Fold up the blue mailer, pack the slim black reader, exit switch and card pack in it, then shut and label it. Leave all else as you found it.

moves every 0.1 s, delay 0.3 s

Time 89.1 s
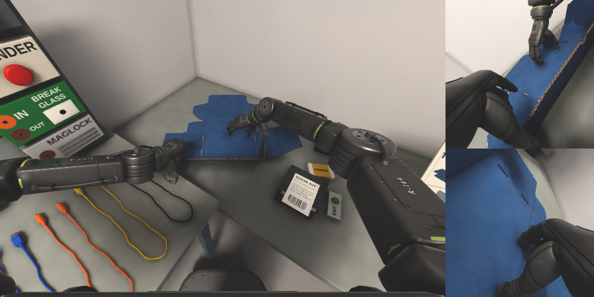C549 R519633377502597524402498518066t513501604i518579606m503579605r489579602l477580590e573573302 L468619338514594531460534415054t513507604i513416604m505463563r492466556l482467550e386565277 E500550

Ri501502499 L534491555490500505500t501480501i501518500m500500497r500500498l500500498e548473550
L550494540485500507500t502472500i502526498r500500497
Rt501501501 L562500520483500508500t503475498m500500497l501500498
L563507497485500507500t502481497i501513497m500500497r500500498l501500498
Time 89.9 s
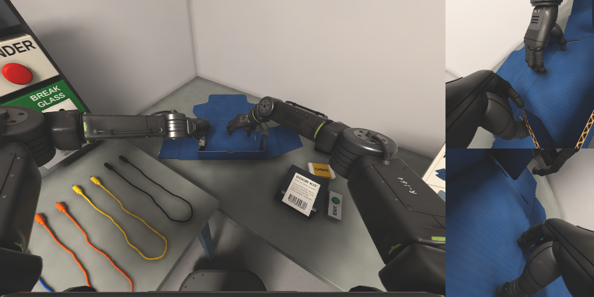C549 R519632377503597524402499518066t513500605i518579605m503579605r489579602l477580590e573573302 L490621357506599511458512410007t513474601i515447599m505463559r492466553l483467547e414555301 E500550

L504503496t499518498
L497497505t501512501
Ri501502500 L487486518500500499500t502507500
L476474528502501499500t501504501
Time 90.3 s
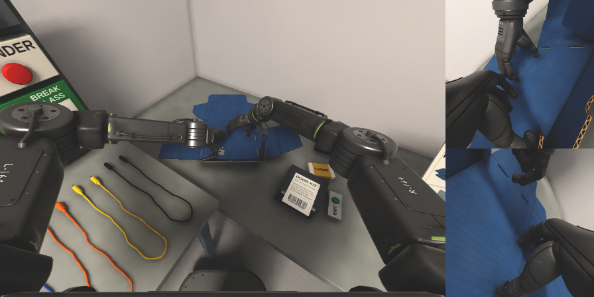C549 R519632377503597524402499518066t513500605i518579605m503579605r489579602l477580590e573573302 L496625350504600508458509410043t512500593i512426597m505463563r492466555l482467550e418557302 E500550

L467464531503503498500t500503502
L464460531504508498500t500498503e475471487
L464460534505514497500t501493503e478469487
Rt500501500 L467468539507517499500t500492502
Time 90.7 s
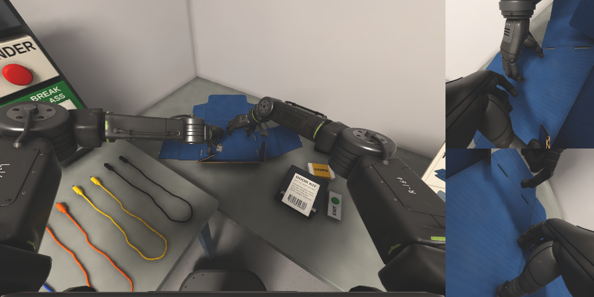C549 R518633377503597524402499518066t513500605i518579605m503579605r489579602l477580590e573573302 L492620355505599509457510410049t512506595i512424599m505463563r492466555l482467550e414554301 E500550

L471484542510516504500t500494501
L474501543512513510500
L475513542513512514500
L476518541514511516500
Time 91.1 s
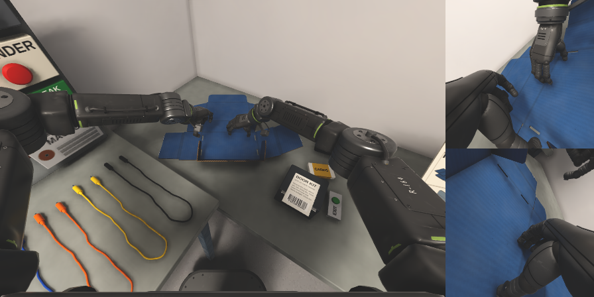C549 R519632377503597524402499518066t513500605i518578605m503579605r489579602l477580590e574573302 L482608366508599514445516418044t513500598i512424599m505463563r492466555l482467550e409545298 E500550

Rt500501500 L476519540514511516500
L476521540514510516500
L476524539513510515500
Ri501503500 L478531538511509512500e519531508
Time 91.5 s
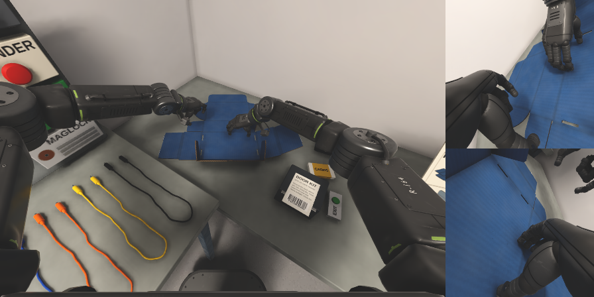C549 R519632377503597524402499518066t513500605i518578605m503579605r489579602l477580590e574573302 L473611379498596527432518429042t513498598i512424599m505463563r492466555l482467550e413547300 E500550

L480541537507508508500
L483544530504506504500
L488534519
hold
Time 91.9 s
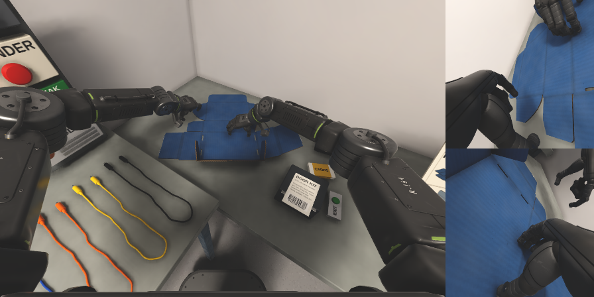C549 R519632377503597524402498518066t513500604i518579605m503579605r489579602l477580590e574573302 L466618392487591541422516439042t513498598i512424599m505463563r492466555l482467550e419555303 E500550

hold
Ri500503500 L500504502
hold
hold
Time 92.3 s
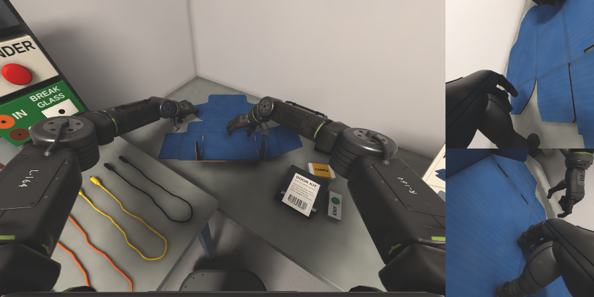C549 R519632377503597524402498518066t513500604i518579605m503579605r489579602l477580590e574573301 L462628398487589543420516443042t513498598i512424599m505463563r492466555l482467550e423566303 E500550

hold
hold
hold
L500502501
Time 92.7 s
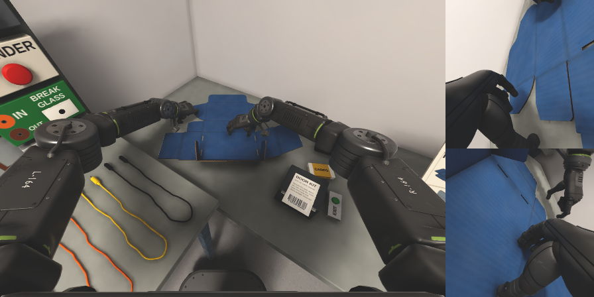C549 R519633377503597524402498517066t513500604i518579606m503579605r489579602l477580590e574573302 L462628398487589543420516443042t513498598i512424599m505463563r492466555l482467550e423567303 E500550

L500503501
hold
Rt500501501 L500503502
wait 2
L500501501
Rt500502500i500501500m500499500 Lt500499499i500501499
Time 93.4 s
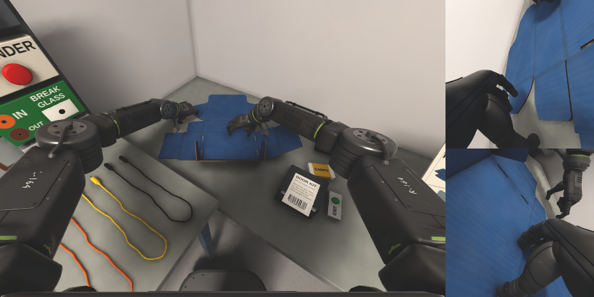C549 R519632377503597524402498518066t513500605i518578606m503579605r489579602l477580590e574573302 L462629398487589543420516443042t513498598i512424599m505463563r492466555l482467550e424568303 E500550

Rt500508500i500496500m500497500 L501507501t500495494i500505494
Rt501515501i500493501m500496500 L502517500499499500500t500495494
Rt501517500i500491501m500496500 L503522500t500495495i500504494
R502513501t501514501i500493501m500498500 L503521500t500496497i500504497
Rt500509500i500495500m500501500 L506515501t500495498i500503500
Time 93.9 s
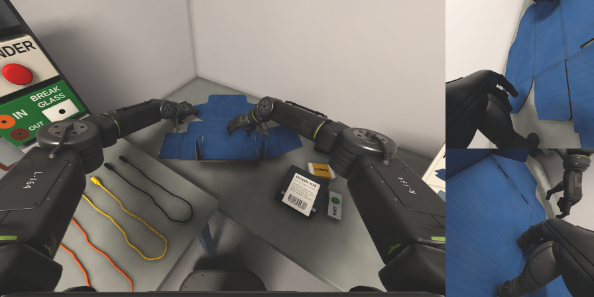C549 R519633377503597524402499518065t512500605i517578605m503577605r489579602l477580590e574573302 L462630398487589543420516443037t513495595i513428596m505463563r492466555l482467550e424569303 E500550

Rt501506500i500496500m500502500 L510508501t500500499i500500499
Rt501503500i500497500 L511504501t500496499i500503499
Rt502501500i500498501m500502500 L508502501t500499500i500501499
Rt502499500i500499501 Lt502499500
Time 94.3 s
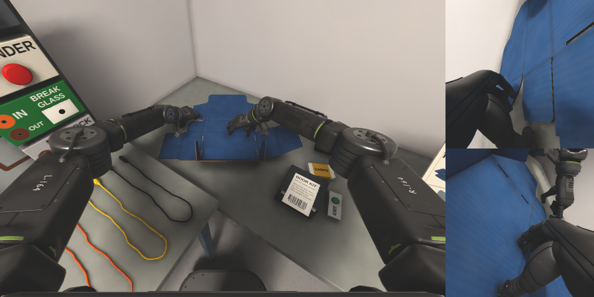C549 R519633377503597524402499517061t511503605i517578605m503575605r489579602l477580590e574573302 L463635398487590543420516442029t512490591i513432592m505463563r492466555l482467550e427572303 E500550

hold
Rt502499500m500501500
Rt502498500i501500500
Lt503498499
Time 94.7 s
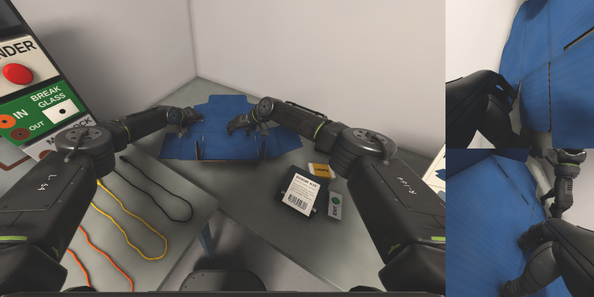C549 R519633377502597524402498517062t510503604i517577605m503578605r489579602l477580590e574573302 L465635398487590542420516442029t511490591i513433591m505463563r492466555l482467550e429572303 E500550

L503500501
L503498501
L504494501t504498499
L505490501
L506486501t504497498
L508484501
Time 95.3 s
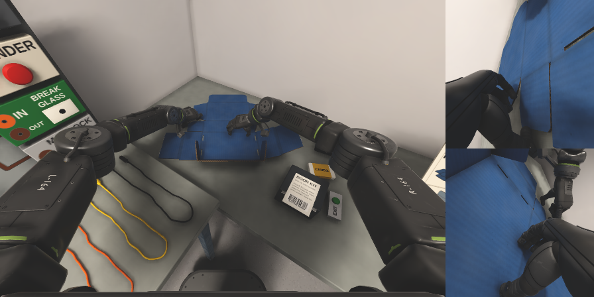C549 R519633377502597524402498517062t511503604i517577605m503578605r489579602l477580590e574573301 L465635398487590543420516442029t511490591i513433591m505463563r492466555l482467550e428571303 E500550

L510482501t505497498e499480503
L512481501
L515481501
L515483501t506497498
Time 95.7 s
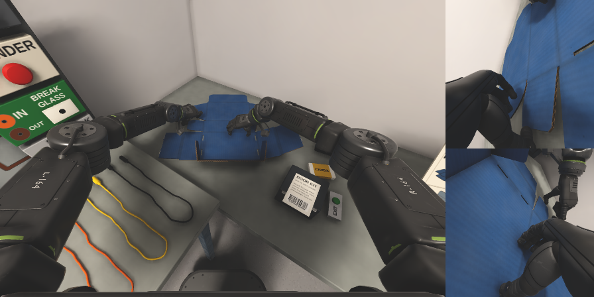C549 R519633377502597524402498517062t510503604i517577605m503578605r489579602l477580590e574573301 L466631398487589543420516442029t511489591i513433591m505463563r492466555l482467550e427567304 E500550

R503513501 L513490501
L509496501t506498498
R503514501
hold
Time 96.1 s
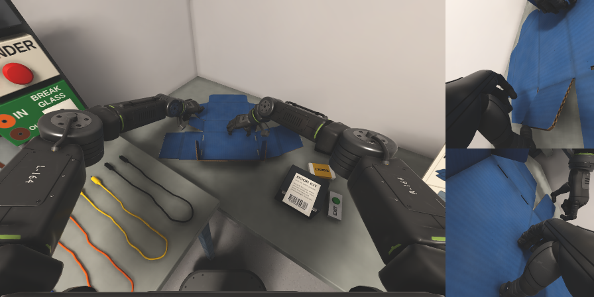C549 R519633377502597524402498517062t510503604i517577605m503578605r489579602l477580590e574573302 L469624398487589543420516442027t512488590i513433591m505463563r492466555l482467550e427561305 E500550

Lt504501499
hold
L496502501502501498500t504502499
L486501500504503495500
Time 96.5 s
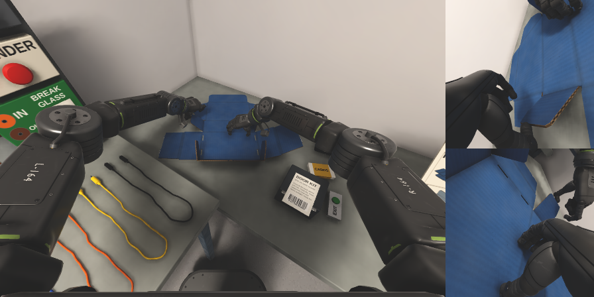C549 R519633377502597524402498517062t510503604i517577605m503578605r489579602l477580590e574573302 L470623398487589543420515442026t514486590i513433591m505463563r492466555l482467550e427561305 E500550

L480508500504503495500t504502499
L479517501503502496500t502503499
L482528501t499502500
L485534502t496502500
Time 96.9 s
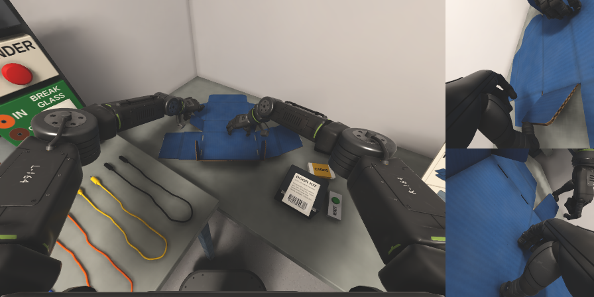C549 R518632377503597524402498517062t511503604i517578605m503578605r489579602l477580590e573573302 L467623398491589545419520445026t517487590i513433591m505463563r492466555l482467550e423564303 E500550

R503513501 L493530501t496501500
L504521501
L519503501499499501500
L533485502498499502500e516472512
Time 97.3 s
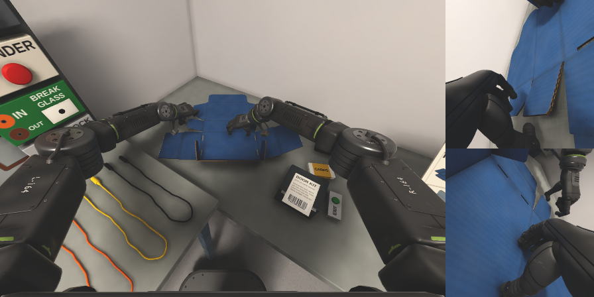C549 R518632377503597524402498517062t511503604i517578605m503578605r489579602l477580590e574573302 L462632398493588546419522445028t514489590i513433591m505463563r492466555l482467550e423573301 E500550

L543471502498498503500e520455515
L549464501e525451516
L554473500499497501500e533461513
L562492498499494500500e542484510
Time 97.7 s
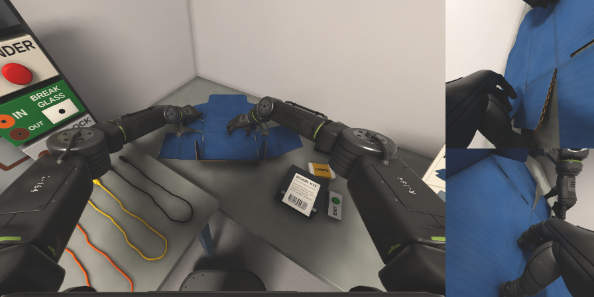C549 R519632377503597524402498517062t511503604i518578605m503578605r489579602l477580590e574573302 L470630398491589545419520444028t513489590i513433591m505463563r492466555l482467550e427568304 E500550

L559516497500491500500e545510505
L550536496500488500500e545533499
L534539497500489500500
L518528499t503499500
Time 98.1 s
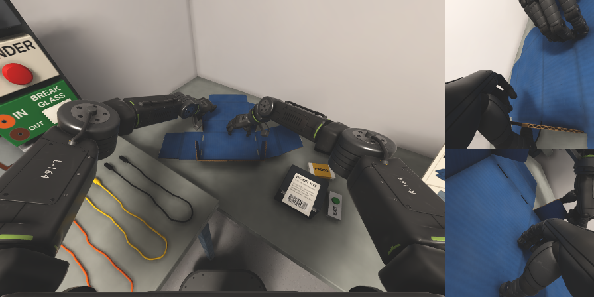C549 R518632377502597524402498517062t511503604i518578605m503578605r489579602l477580590e573573302 L487625397488589544422519440029t511490591i513433591m505463563r492466555l482467550e438560307 E500550

hold
hold
L500491502500502499500t504500500
R502514501 L497468505500507499500t505501500
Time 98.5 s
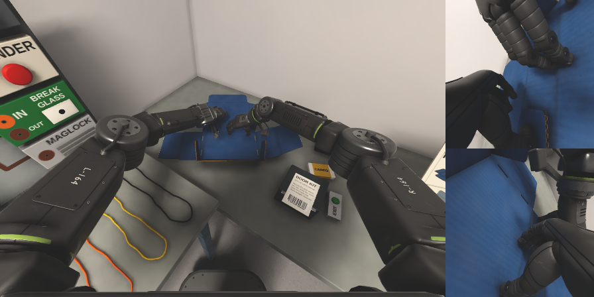C549 R519633377503597524402498517062t511504604i517578605m503578605r489579602l477580590e573573302 L495633396483589543428518433028t511488590i513433591m505463563r492466555l482467550e447569307 E500550

L488449504500509500500
L477440499500509501500t502501500
L465447490498507501500t499500500e448456496
Re496506500 L454457483497505502500t498500500e443460490
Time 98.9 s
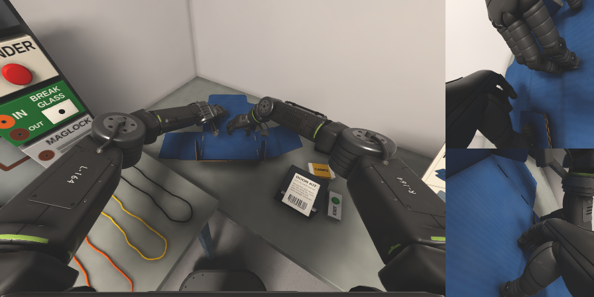C549 R518633377503597524402498517062t511503604i518578605m503578605r489579602l477580590e573573301 L494626397486589544425519437028t515489590i513433591m505463563r492466555l482467550e443564307 E500550

L444476482e442473486
L437496484e446487484
L432513488e450500481
L430521490e453507480
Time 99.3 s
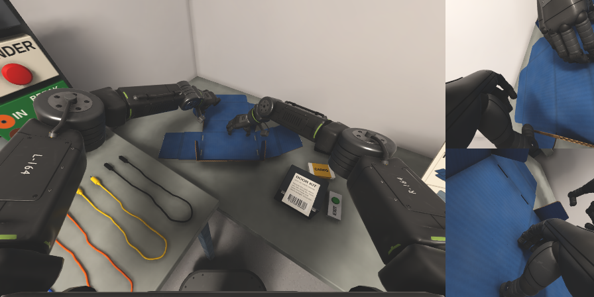C549 R518632377503597524402498517062t511503604i517578605m503578605r489579602l477580590e573573302 L482610393487589544420517442028t514489590i513433591m505463563r492466555l482467550e427551306 E500550

L429523491e457513479
L430523491e460517478
L436530490e465523477
L444541488e472531479
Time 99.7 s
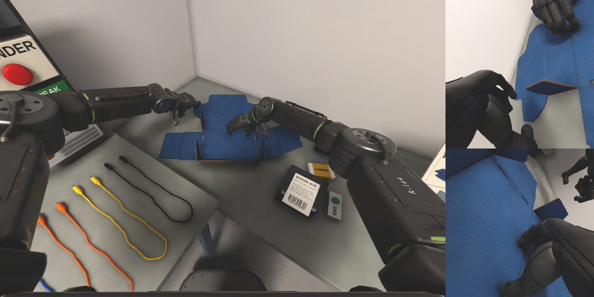C549 R518633377502597524402498517062t510503604i517578605m503578605r489579602l477580590e574573302 L460615389487589543420516442028t513489590i513433591m505463563r492466555l482467550e412552299 E500550

L460538490e482528485
L477527494
R503513501
hold
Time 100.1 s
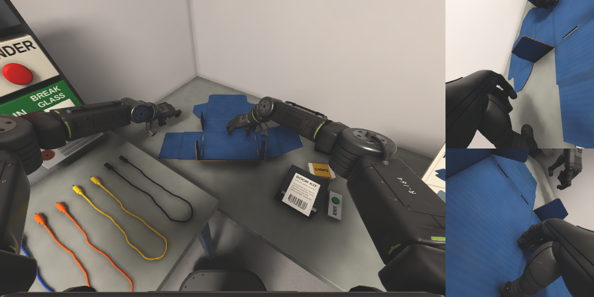C549 R519632377502597524402498517062t510503604i517577605m503578605r489579602l477580590e574573302 L442625386487590542420516442028t513489590i513433591m505463563r492466555l482467550e402560293 E500550

hold
hold
hold
hold
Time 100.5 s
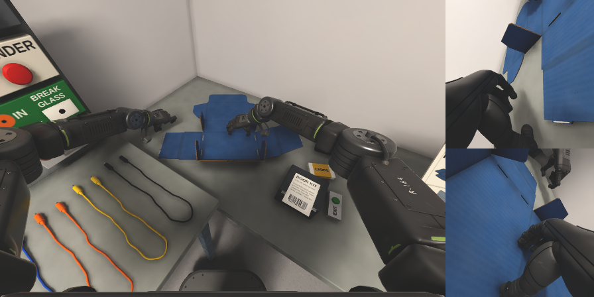C549 R519633377502597524402498517062t511503604i517577605m503578605r489579602l477580590e574573302 L439628385487590543420516442028t513489590i513433591m505463563r492466555l482467550e401562292 E500550

L502500501
hold
L502500501
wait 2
L502512502500501500500
L503521502
L503525502
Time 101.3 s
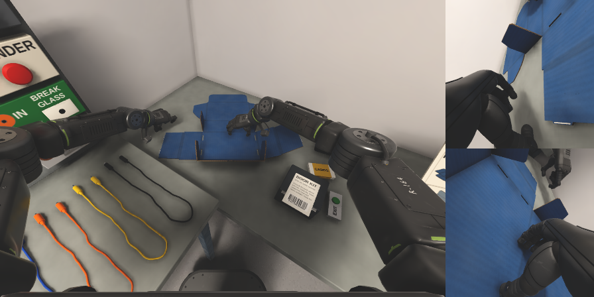C549 R519633377502597524402498517062t511503604i517577605m503578605r489579602l477580590e574573302 L439628385487590543420516442028t513489590i513433591m505463563r492466555l482467550e401562292 E500550

L504521502
L508513502
L512507501
L511503501500500501500
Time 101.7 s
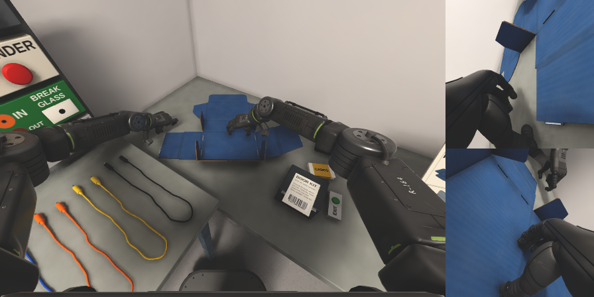C549 R519633377502597524402498517062t511503604i517577605m503578605r489579602l477580590e574573302 L440633385487590543420516443028t513489590i513433591m505463563r492466555l482467550e403567292 E500550

hold
hold
Lt503499500
R503514501
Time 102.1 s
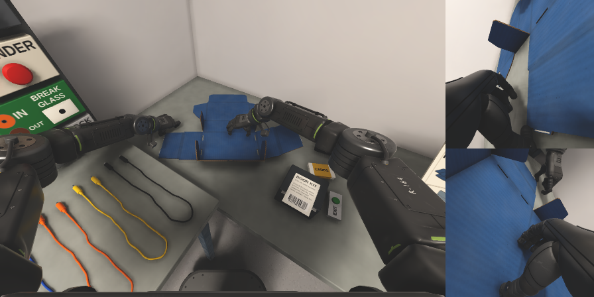C549 R519633377502597524402498517062t511503604i517577605m503578605r489579602l477580590e574573302 L442635385487589543420516443029t511490591i513433591m505463563r492466555l482467550e404567294 E500550

Lt504498499
L504501502t505498499
L504499502t505497499
L504496502t505497499
L505492501t506497499
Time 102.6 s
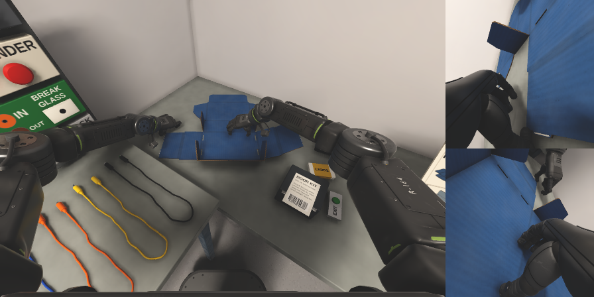C549 R519633377502597524402498517062t511503604i517577605m503578605r489579602l477580590e574573302 L443635385487589543419515443030t511490591i513433591m505463563r492466555l482467550e405566294 E500550

L506487501t506496498e499485502
L508484501e499482502
L509482502t506496497e500480502
L512481502
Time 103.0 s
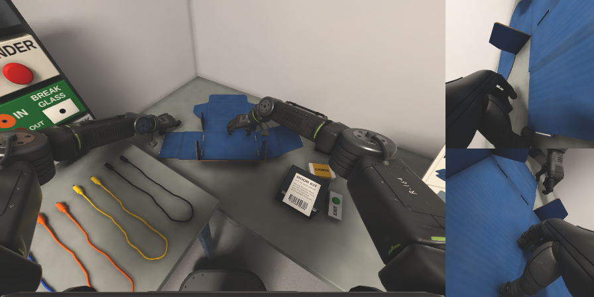C549 R519633377502597524402498517063t511502604i517577605m503578605r489579602l477580590e574573302 L443633385487589543419515443030t511490592i513433591m505463563r492466555l482467550e404565294 E500550

L513482502t507496497
L515483502t507496497
L514487502t507496497
L512492502t507496497
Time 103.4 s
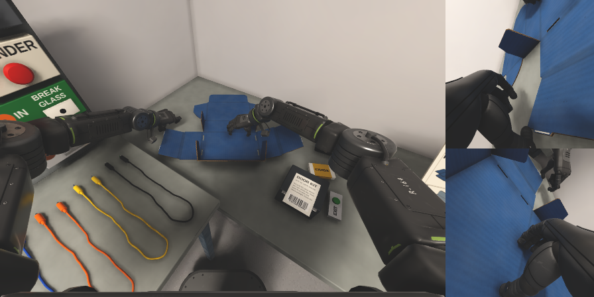C549 R519633377502597524402498517063t511502604i517577605m503578605r489579602l477580590e574573302 L445627385487589543419515443029t511490591i513433591m505463563r492466555l482467550e404559294 E500550

Lt507497497
Lt508498497
hold
Lt506500498
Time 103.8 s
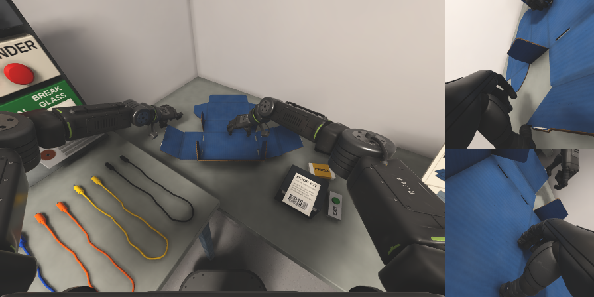C549 R519633377502597524402498517063t510502604i517577605m503578605r489579602l477580590e574573302 L447623385486589543419515443026t513487590i513433591m505463563r492466555l482467550e405555295 E500550

Lt506501498
L502505502t506502499
L491510502
L478517502t506503499
L475529501501500499500
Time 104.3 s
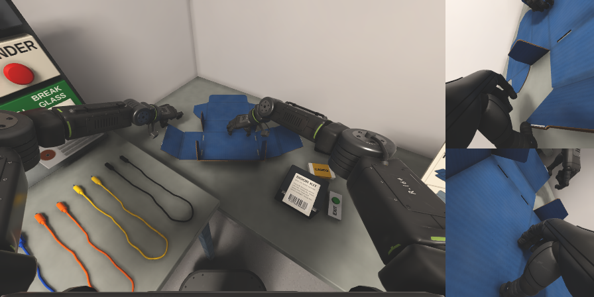C549 R519633377502597524402498517062t510503604i517577605m503578605r489579602l477580590e574573302 L447623385486589543419515443025t513486590i513433591m505463563r492466555l482467550e404555295 E500550

L479537500t503503499
L490533500502500499500t501503499
L500522501501500499500t495502500
L515511500t494501500
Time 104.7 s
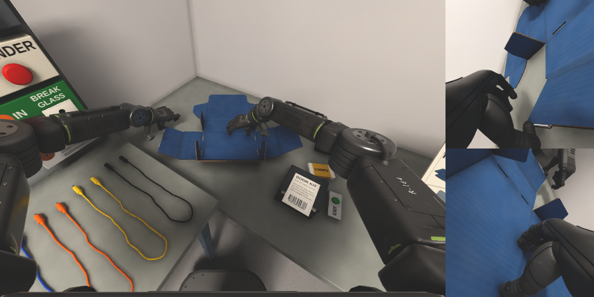C549 R519633377503597524402498517062t510503604i517578605m503578605r489579602l477580590e574573302 L441628385487589543419516443027t519487590i513433591m505463563r492466555l482467550e402564292 E500550

L527503499e513480513
L528492497e512467515
L522480496t499500500e506463511
L521463495e496468501
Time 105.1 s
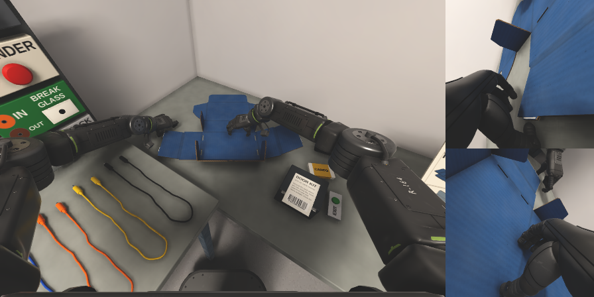C549 R519633377503597524402498517062t511503604i517578605m503578605r489579602l477580590e574573302 L442635385488589544419517444028t514489590i513433591m505463563r492466555l482467550e404567293 E500550

L525450496t505499500
L531444498t507499500
L536443499t507499500
L541450500
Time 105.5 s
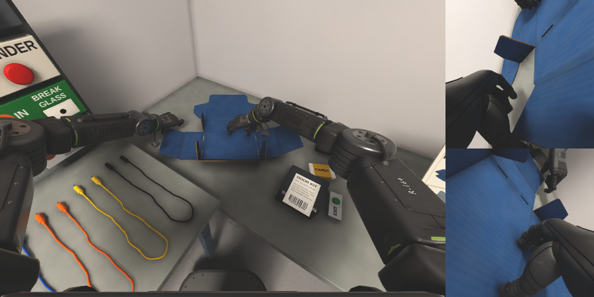C549 R519633377502597524402498517063t511502604i517576605m503578605r489579602l477580590e574573301 L449628383489589544419518444029t508489591i513433591m505463563r492466555l482467550e404556295 E500550

L544458501t504499499
L545468501
L542476501
L530485501t501500500
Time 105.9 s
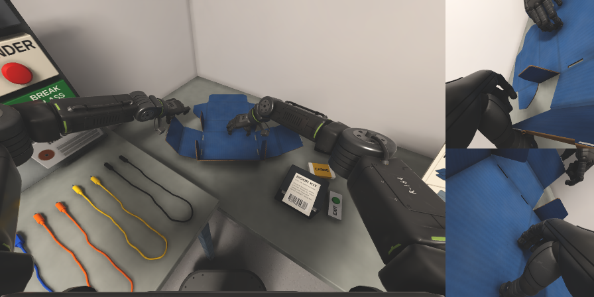C549 R519632377502597524402498517062t511503604i517577605m503578605r489579602l477580590e574573302 L459610382488589544419517444028t514489591i513433591m505463563r492466555l482467550e405549295 E500550

L515491501t500501500
L496484499498500500500t499501500
L481474497495501499500e488479490
L474472491490502495500t498500500
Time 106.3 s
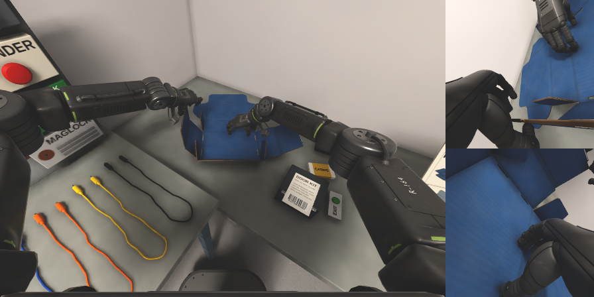C549 R518632377502597524402498517062t511503604i517578605m503578605r489579602l477580590e574573302 L471603382488589544419517444027t516488590i513433591m505463563r492466555l482467550e409547298 E500550

L475478485486504491500
L477486481483506487500
L480489480482507486500t499500500
L486493485487506489500
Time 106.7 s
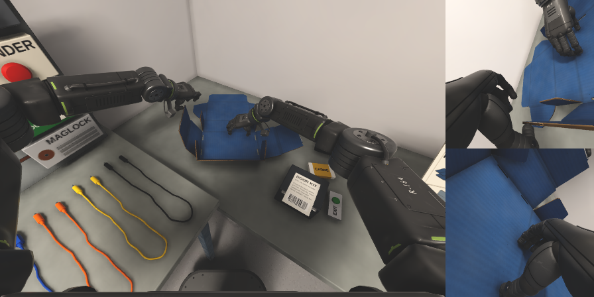C549 R519632377502597524402498517062t510503604i517578605m503578605r489579602l477580590e574573302 L466595380491592539419516443028t514489590i513433591m505463563r492466555l482467550e404542295 E500550

hold
hold
hold
L501501501499500500500
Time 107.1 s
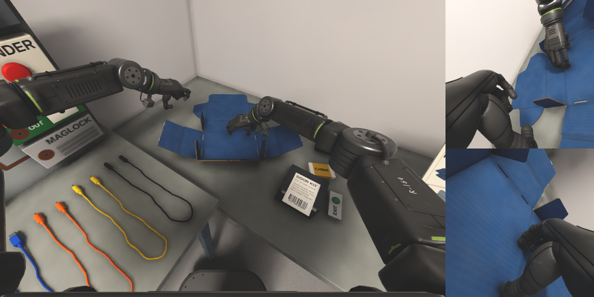C549 R519632377502597524402498517062t510503604i517577605m503578605r489579602l477580590e574573302 L461592373505597523418517446028t513489590i513433591m505463563r492466555l482467550e399546291 E500550

L501501502
hold
hold
Lt500501501i500499502
Lt501504507i500494508m500499510r500501504l500500501
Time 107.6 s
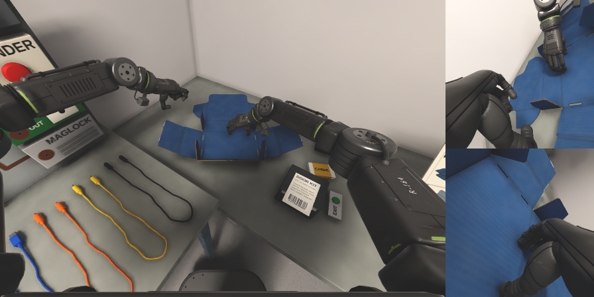C549 R519632377502597524402498517062t510503604i517577605m503578605r489579602l477580590e574573302 L460592373507597521417517446028t513489590i513433591m505463563r492466555l482467550e399546291 E500550

Lt501510512i502486513m499492527r499498523l501502512
Lt500517512i503483511m498468540r496477543l499492532
Lt500517506i504487505m498450532r496448542l494465539
Lt501511501i504495501m499455516r498449525l493448525
Lt499506499i502497499m500477502r501468506l495456507
